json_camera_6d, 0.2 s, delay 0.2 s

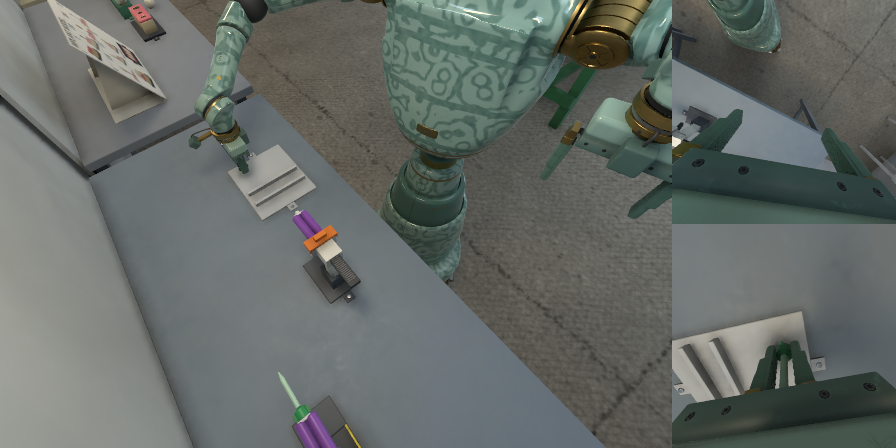R -276 -170 952, 7 52 85, -59 -67 46, 20. L 369 -51 467, 7 51 85, 79 50 -36, 110. Base. Camera 736, -7 -52 -85
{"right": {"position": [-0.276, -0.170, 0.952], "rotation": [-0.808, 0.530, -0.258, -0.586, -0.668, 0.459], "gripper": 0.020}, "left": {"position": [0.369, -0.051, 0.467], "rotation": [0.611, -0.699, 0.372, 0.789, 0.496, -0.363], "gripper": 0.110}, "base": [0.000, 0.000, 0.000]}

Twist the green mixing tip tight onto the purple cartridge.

{"right": {"position": [-0.268, -0.185, 0.894], "rotation": [-0.737, 0.524, -0.426, -0.674, -0.525, 0.520], "gripper": 0.014}, "left": {"position": [0.369, -0.052, 0.467], "rotation": [0.611, -0.699, 0.373, 0.789, 0.496, -0.363], "gripper": 0.110}, "base": [0.000, 0.000, 0.000]}
